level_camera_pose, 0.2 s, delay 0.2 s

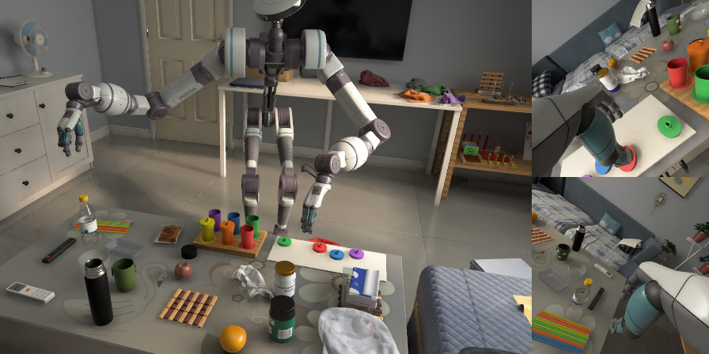R -778 612 1583, -1 100 -7, -20 -7 -98, 27, tips 21 25 153, 22 90 154, 9 54 93. L 203 840 1423, -1 100 0, 37 1 93, 68, tips 21 -14 153, 30 -102 154, 6 -102 155. Camera 967, 1 41 91, 100 -3 0
R305653646499600493480493402027t500500500i500500500m500500500 L551710606499600500537501593068t500500500i500500500m500500500

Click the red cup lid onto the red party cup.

Rm500499500 L562722605499600499537501593068
